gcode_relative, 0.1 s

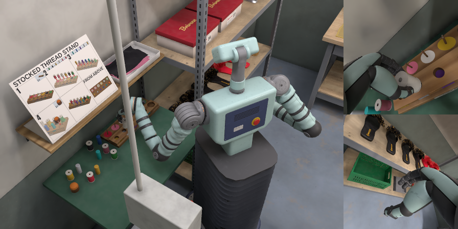R 223 -300 9, 0 0 -100, 100 1 0, 55, tips 13 5 105, 18 73 105, 3 73 106. L 438 431 112, 0 -1 -100, -76 -65 1, 28, tips 13 -17 104, 17 -58 105, 4 -58 106. Base. Camera -938 770 1544, 64 -30 -71, -44 -90 -2

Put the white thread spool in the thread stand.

T1 G91 G1 X0.0 Y0.0 Z0.0 A0.0 B0.0 C0.0 S55.8
T2 G91 G1 X14.2 Y-2.0 Z1.7 A-0.2 B0.3 C-0.8 S13.5
